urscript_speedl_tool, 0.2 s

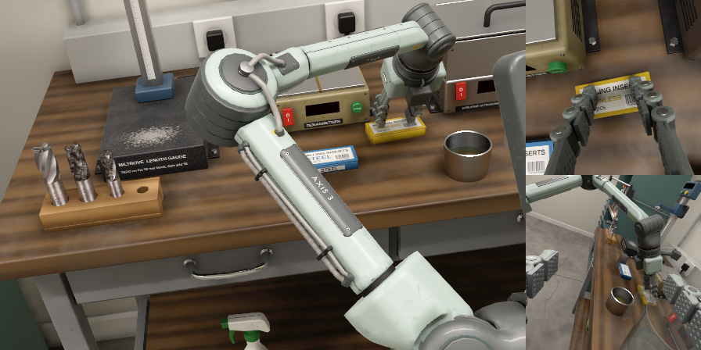R 434 407 747, -100 7 5, 3 -19 98, 116. L 165 588 975, -8 84 53, 99 0 15, 42. Camera 627, -6 58 82, 99 11 0

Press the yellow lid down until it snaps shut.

speedl(in_tool([0.000, 0.000, 0.000, 0.00, 0.00, 0.00]), a=5) # right
rq_move(0) # right
speedl(in_tool([0.093, -0.005, -0.163, 0.00, 0.01, -0.01]), a=5) # left
rq_move(74) # left
